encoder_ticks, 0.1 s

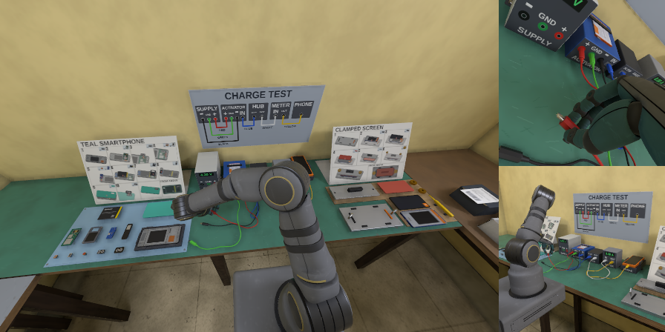R joints -10 38 51 107 -72 72 129, 399 264 74, -1 1 -100, 83 -56 -1, 6, tips 13 30 105, 20 49 105, 5 48 105. Torso joints 514. Base. Head -6 44. Camera 21 151 690, 72 -7 -70, -10 -99 0
1939,2480,2629,3265,1227,2870,3516,6,13,30,105,20,49,105,5,48,105,514,0,0,2048,1982,2549

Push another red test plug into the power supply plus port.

1909,2553,2597,3133,1246,2947,3531,0,18,56,93,17,36,100,4,37,99,513,0,0,2048,1983,2549
